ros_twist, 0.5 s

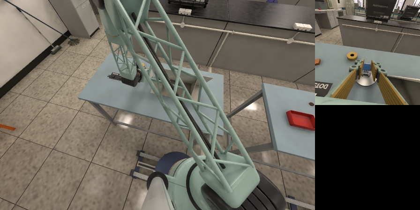R 743 524 897, 83 0 -55, 0 -100 0, 29. Base. Camera 43 227 1629, 46 13 -88, 27 -96 0

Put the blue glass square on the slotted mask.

twist: {linear: {x: -0.001, y: 0.000, z: -0.016}, angular: {x: 0.00, y: 0.00, z: 0.00}}
gripper: {position: 0.023}
cmd_vel: {linear: {x: 0.000, y: 0.000}, angular: {z: 0.000}}
